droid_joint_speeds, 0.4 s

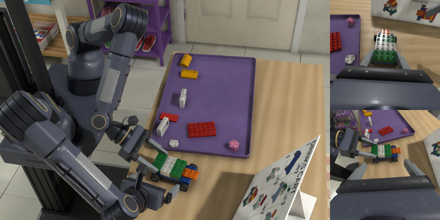R joints 42 32 8 91 31 73 50, 449 -308 120, 15 81 -57, 98 -19 0, 110. L joints -40 70 24 106 59 -71 136, 419 -182 54, 83 -16 -54, -19 -98 0, 63. Torso joints 517. Base. Camera 691 -958 1093, -21 68 -71, 97 22 -7

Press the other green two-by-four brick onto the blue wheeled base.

[0.00, 0.01, 0.00, -0.01, 0.00, 0.00, 0.00, 0.00, 0.01, 0.06, -0.01, -0.04, 0.00, 0.03, -0.01, 0.52, -0.001, 0.000, 0.000, 0.000]
